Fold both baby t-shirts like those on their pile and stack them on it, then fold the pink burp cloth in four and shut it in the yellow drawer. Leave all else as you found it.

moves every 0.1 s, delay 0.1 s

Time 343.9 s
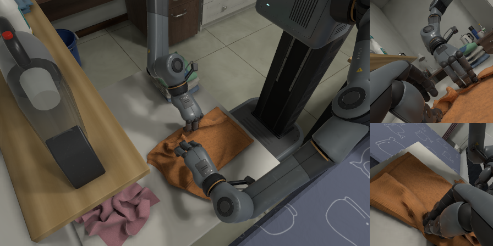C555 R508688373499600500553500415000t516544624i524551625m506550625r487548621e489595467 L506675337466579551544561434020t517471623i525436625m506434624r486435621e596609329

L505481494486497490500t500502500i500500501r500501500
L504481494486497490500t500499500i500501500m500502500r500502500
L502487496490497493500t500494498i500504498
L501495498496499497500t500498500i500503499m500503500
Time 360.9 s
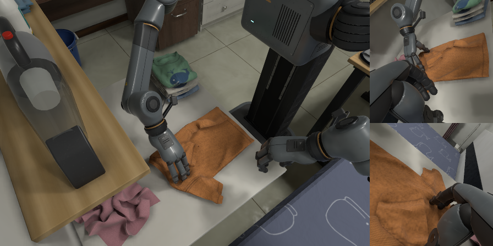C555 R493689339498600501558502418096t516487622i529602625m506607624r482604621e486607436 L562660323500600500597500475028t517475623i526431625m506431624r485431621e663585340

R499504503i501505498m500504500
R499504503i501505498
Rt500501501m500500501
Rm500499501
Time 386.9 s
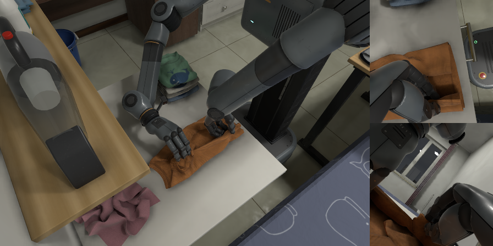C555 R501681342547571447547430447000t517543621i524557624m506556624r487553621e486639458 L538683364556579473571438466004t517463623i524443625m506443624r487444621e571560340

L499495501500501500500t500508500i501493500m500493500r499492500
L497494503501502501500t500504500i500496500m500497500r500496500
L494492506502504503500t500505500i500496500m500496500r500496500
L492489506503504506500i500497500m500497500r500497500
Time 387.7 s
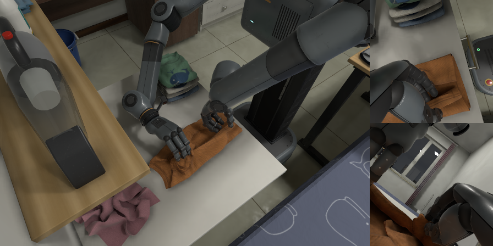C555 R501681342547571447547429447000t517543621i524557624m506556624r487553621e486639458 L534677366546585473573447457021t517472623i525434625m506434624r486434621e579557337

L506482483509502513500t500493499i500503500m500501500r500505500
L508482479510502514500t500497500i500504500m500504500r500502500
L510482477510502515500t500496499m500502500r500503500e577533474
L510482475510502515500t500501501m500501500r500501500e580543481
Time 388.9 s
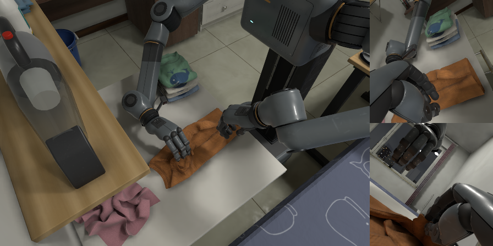C555 R500681342547571447547429447000t517543621i524557624m506556624r487553621e486639458 L539662349505600497582495443004t517462622i524442624m506439624r486439621e634578322

L497504500500502500500t500503501i500499500m500499500r500501500
L491511500501506501500m500501500e486505493
L486518500501510502500t500499500i500501500r500502500e478509490
L484522499502511502500t500494498i500503499m500502499r500502500
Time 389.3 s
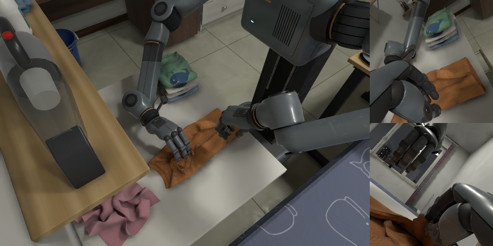C555 R501681342547571447547430447000t517543621i524557624m506556624r487553621e486639458 L538664349504600498580496440008t517465623i525441624m506440624r486440621e631578321

L485523499502511502500t500499500i500500501m500501500r500503500
L486523499501510502500t500496499i500501500m500501500
L489523500501509502500t500502501r500503500
L492523500501507502500t500498501i500505500m500504500r500506500
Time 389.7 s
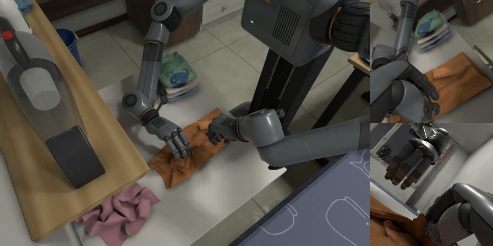C555 R501681342547571447547430447000t517543621i524557624m506556624r487553621e486639458 L532673349502600500570498429004t517462623i524442625m506441624r487443621e620583317

L495522499500505501500m500504500
L497519499500504500500t500496500i500505500m500504500
L498516500500503500500i500502500
L499513501t500495499i500504499
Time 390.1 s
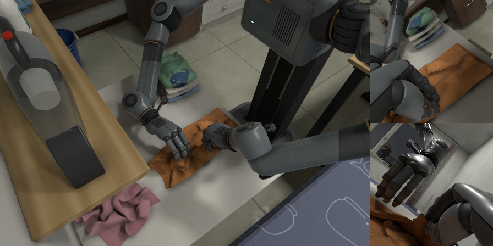C555 R501681342547571447547430447000t517543621i524557624m506556624r487553621e486639458 L528683348501600500562500422000t517460624i524447625m506446624r487449621e613589315

L500509500500501501500t501488496i499507497m500503499r500504500
L501504500t502482493i499511495m500505498
hold
Li499511496
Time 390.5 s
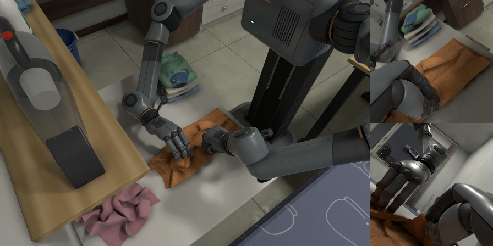C555 R501681342547571447547430447000t517543621i524557624m506556624r487553621e486639458 L528687348500600501561501421000t516456623i524448624m506448624r487452621e612592314

hold
hold
L500502500
L500503500t504485494
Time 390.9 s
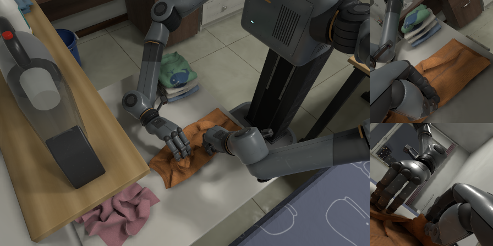C555 R501681342547571447547430447000t517543621i524557624m506556624r487553621e486639458 L528687349500600501561501421000t515456622i524448625m506449624r487453621e612592314

hold
hold
hold
L500503500
L500504500
L500504500
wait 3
Rt501508497i499493497
Rt501505499i500495499m500498500
Rt501503500m500499500
Rt500499500i500497499m500501500r500502500
Rt500494501i500501500m500503500r499506500
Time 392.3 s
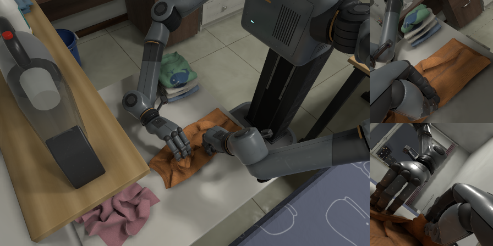C555 R501681342547571447547430447000t517543621i524557624m506556624r487553621e486639458 L528688349500600501561501421000t516456623i524449625m506449624r487453621e611592314

Rt500491502i500503500m500504500r499507500
Rt500491502i500504501m500504501
Rt500495501r500503500
R499500500t500496500i500503500m500503500r500504500
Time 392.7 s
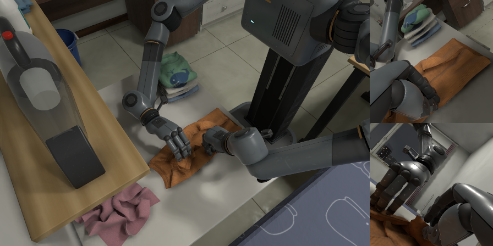C555 R501681342547571447547430447009t517535623i525560625m506560624r486560621e486639458 L528688349500600501561501421000t516456623i524449625m506449624r487453621e611592314

Rt500497500i500503500m500503500
R499499500
R499499501t500497500i500503500m500503500r500503500
R499499501t500497500i500503500m500503500r500503500
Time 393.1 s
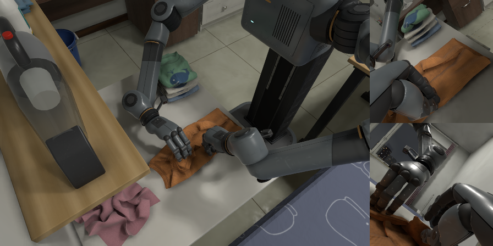C555 R501681342547571447547430447016t517531623i525563625m506563625r486563621e486639458 L528688349500600501561501421000t516456623i524449625m506449624r487453621e611592314

R499499502t500497500i500503500m500503500r500503500
R497498503t500497500m500502500r500502500
R495498507501500500500
R493498510502500501500i500501500m500501500r500501500
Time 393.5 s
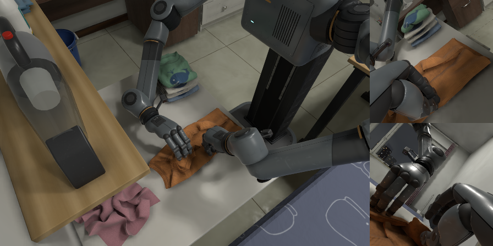C555 R500680343547571447547430447022t517528623i525566625m506566625r486566621e485638459 L528688349500600501561501421000t516456623i524449625m506449624r487453621e611592314

R493497510502500502500i500501500m500501500r500501500
R494495508502500502500t500498500i500502500m500502500r500502500
R496494504504500503500
R498493500505500505500t500498500i500502500m500502500r500502500
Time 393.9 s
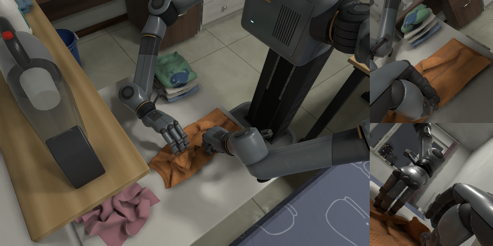C555 R497678348545573449549432445026t517526623i525568625m506568625r486568621e483636463 L528688349500600501561501421000t516456623i524449625m506449624r487453621e611592314

R500490498508500507500
R502489498510500508500t500498500i500503500m500502500r500502500
R503486497512500510500t500498500i500502500m500502500
R503485496513500511500t500497500i500503500m500503500r500503500
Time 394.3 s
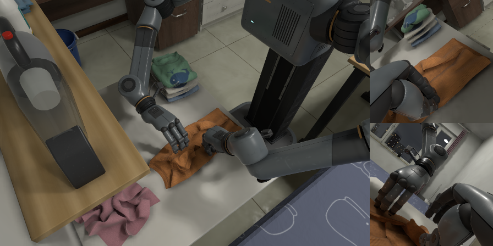C555 R497675348537583458554444438030t517524623i526570625m506570625r485570621e480627463 L528688349500600501561501421000t516456623i524449625m506449624r487453621e611592314

R503484495514500512500
R504485494514499512500t500497500i500502500m500502500r500503500
R504485493514499512500
R504487493513500511500m500501500r500501500
